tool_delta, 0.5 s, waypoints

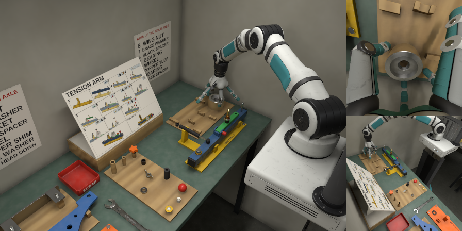R 256 902 1325, 0 100 0, -15 0 99, 101, tips 0 -59 147, 112 -37 129, 34 47 147, -34 47 147, -111 -36 131. Base. Camera 953, 1 61 79, 100 -2 0

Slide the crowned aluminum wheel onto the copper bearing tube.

R500500511500500500482t500509500i501500500m494492500r506492500l498499498 B500500500
